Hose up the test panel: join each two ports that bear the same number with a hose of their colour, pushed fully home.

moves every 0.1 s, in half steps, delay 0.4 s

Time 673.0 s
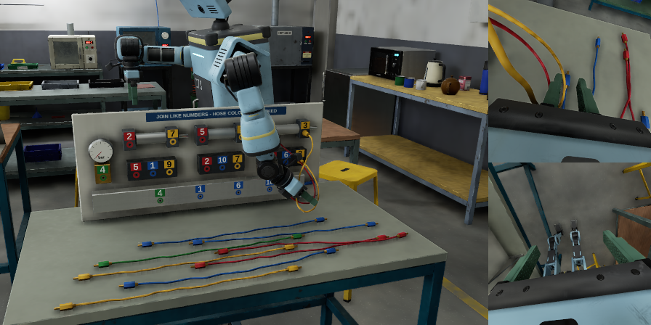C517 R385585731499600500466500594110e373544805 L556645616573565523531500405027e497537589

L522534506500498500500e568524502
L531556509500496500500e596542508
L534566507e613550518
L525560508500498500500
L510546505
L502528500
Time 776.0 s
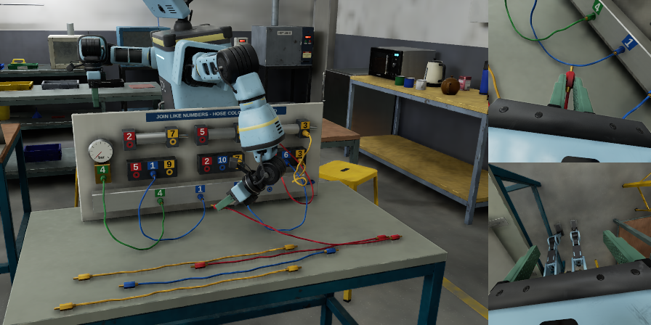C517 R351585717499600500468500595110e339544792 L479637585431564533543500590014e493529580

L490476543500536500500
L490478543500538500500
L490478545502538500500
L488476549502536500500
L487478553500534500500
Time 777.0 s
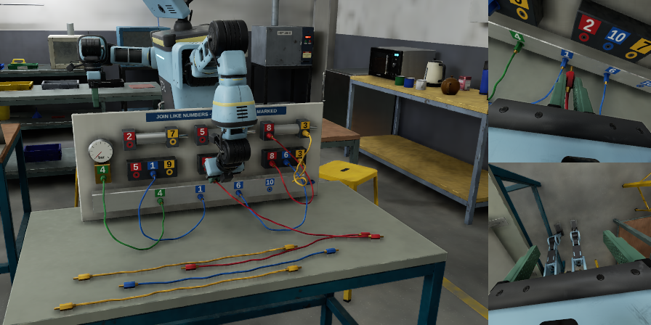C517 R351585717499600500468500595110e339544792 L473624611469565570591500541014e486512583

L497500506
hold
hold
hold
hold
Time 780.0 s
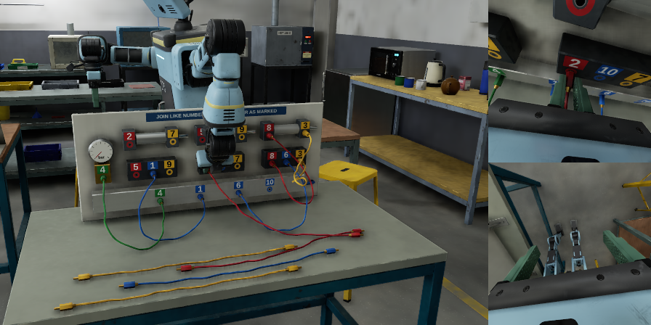C517 R352585716499600500468500595110e339544792 L468623629475562574595500532014e485512583

L484492549
hold
L484492547
L489494529506500503500
L497494510500500500500
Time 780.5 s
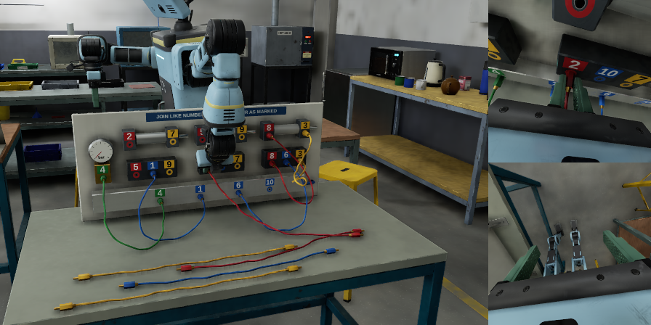C517 R352585716499600500468500595110e339544792 L468623629475562574595500532014e485512583

L500496502498500498500
L500496496498500498500
L500496496
hold
hold
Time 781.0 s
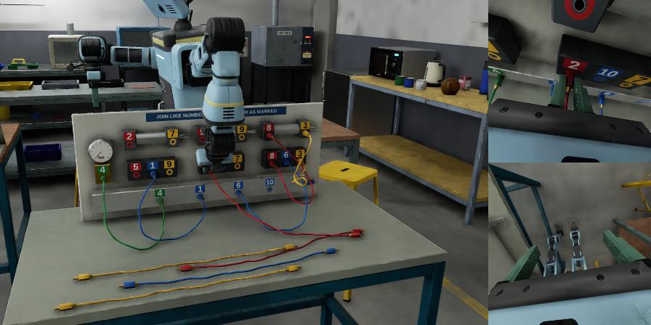C517 R351585717499600500468500595110e339544792 L468623629475564572595500532014e485511583

hold
L500498498502500502512
L500496500
L500498500502500500500
L500498498
L506486482
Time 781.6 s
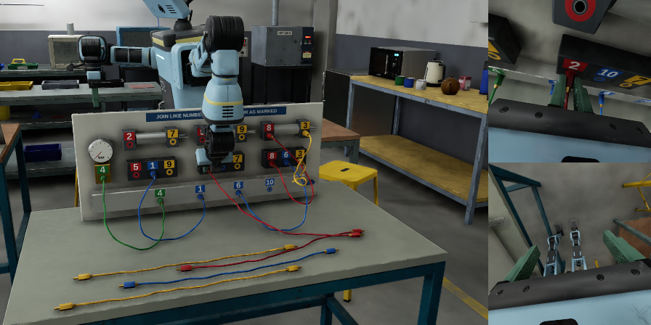C517 R351585718499600500468500595110e339544792 L468623629476565572595500532014e484511583

L517474465500502500500
L542476453500514500500
L565486449500526500500
L576500458502534500500
L579512471502536500500
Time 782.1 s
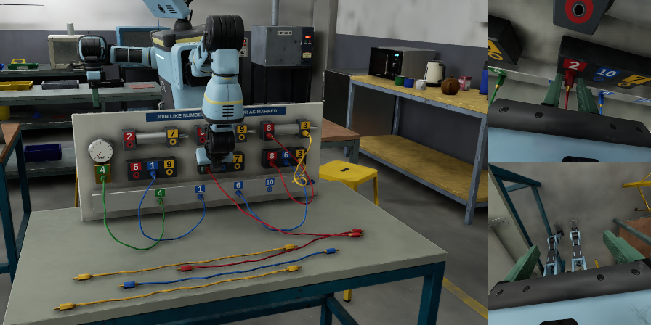C517 R351585717499600500468500595110e339544792 L468621627475564573595500532026e484509584

L580518477500538500500
L578520479500538500500
L578520481500538500500
L578520481500538500500
L576522480500538500500
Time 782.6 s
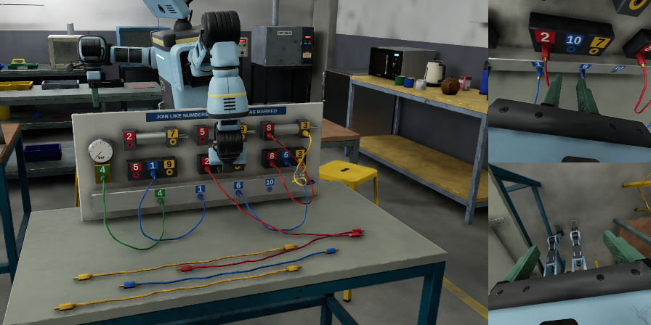C517 R351585717499600500468500595110e339544792 L485619616493564577600500509026e482508584

L576522478500538500500
L576520478500540500500
L576520480500540498500
L576520480500538500500
L576520478500538500500
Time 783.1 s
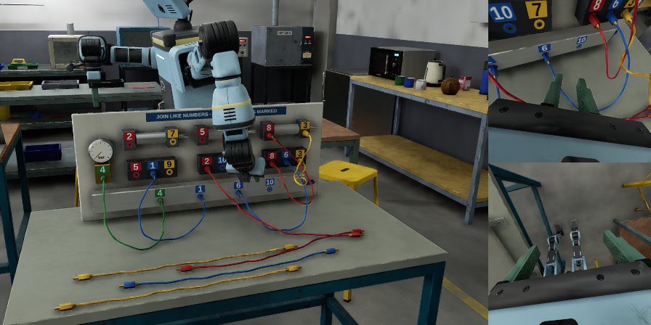C517 R351585717499600500468500595110e339544792 L506625611520564574596501473026e481515580

L576520478498538500500
L576520480500538500500
L576520478500538500500
L576520478500538500492
L576520478500538500500
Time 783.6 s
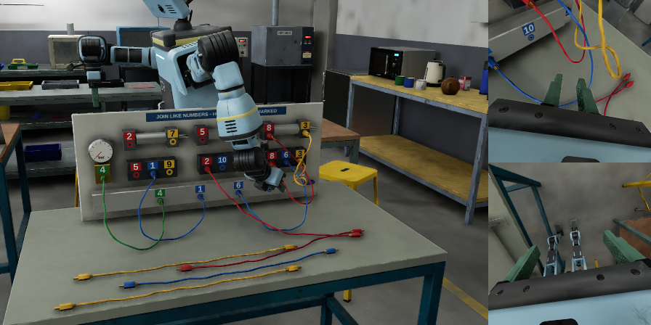C517 R351585717499600500468500595110e339544792 L528631605546564562580501440026e480523578

L576520476500538500500
L574520478498538500500
L574520478498536500500
L568518480500534500500
L562518481500532500500
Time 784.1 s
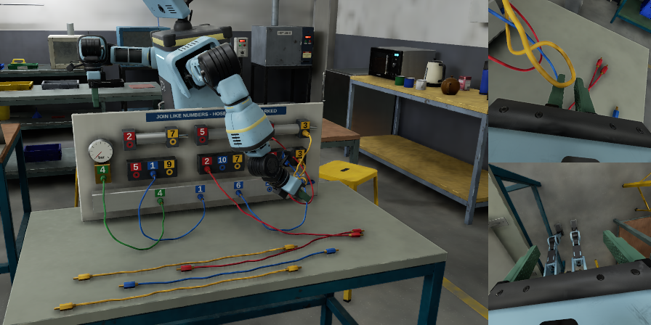C517 R351585717499600500468500595110e339544792 L549637599565564541553501415018e482532576

L558516483500530500500
L556514483500528500500
L546514484500526500500
L533510489500520500500
L521506492500512500500
